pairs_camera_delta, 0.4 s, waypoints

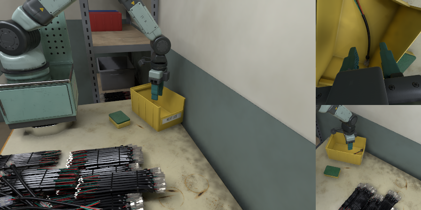R -4 -45 918, -6 88 47, -38 42 -82, 42. Camera 523, 2 -88 -47

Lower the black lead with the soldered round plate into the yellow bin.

position x=+2 y=-59 z=-32 rotation rx=+0.1 ry=+1.2 rz=-2.1 grip=+52
